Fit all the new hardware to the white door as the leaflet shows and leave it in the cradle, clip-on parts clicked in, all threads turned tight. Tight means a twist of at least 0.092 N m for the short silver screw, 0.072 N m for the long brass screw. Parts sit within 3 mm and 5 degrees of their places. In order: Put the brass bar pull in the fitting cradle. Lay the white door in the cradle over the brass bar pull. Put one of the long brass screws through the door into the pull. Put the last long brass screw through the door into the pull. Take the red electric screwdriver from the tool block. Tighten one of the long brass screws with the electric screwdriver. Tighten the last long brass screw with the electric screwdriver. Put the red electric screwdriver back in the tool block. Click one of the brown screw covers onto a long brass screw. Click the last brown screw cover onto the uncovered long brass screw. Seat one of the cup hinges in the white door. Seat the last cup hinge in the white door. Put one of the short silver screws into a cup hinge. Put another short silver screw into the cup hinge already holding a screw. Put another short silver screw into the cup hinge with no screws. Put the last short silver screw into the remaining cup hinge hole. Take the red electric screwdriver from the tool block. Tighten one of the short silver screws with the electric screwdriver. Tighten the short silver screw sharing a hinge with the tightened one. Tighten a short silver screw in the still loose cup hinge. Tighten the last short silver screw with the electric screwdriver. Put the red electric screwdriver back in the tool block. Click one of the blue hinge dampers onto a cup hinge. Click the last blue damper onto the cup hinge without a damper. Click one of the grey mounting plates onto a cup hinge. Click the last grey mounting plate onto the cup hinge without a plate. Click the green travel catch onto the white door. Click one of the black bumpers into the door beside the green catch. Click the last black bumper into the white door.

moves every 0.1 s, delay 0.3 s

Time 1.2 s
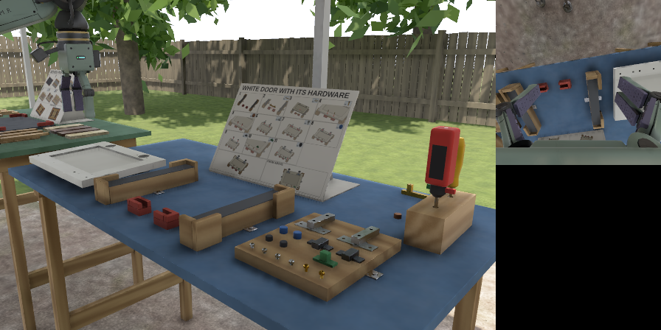C515 R415535478500600500441500581120e337506446

B551470513
B554468514
B558466515
B559465516
B560465516
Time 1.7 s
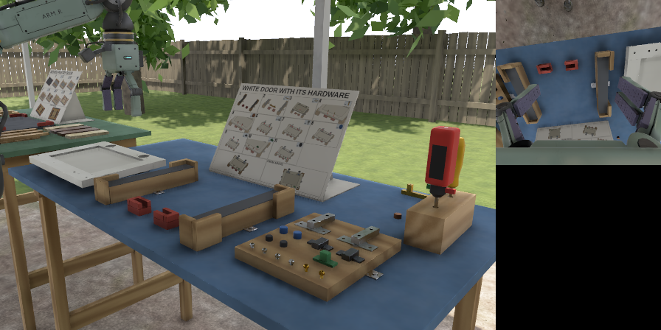C515 R441535486500600500437500578120e362506449

B558466515
B557467514
B554469514
B550471513
B544474511
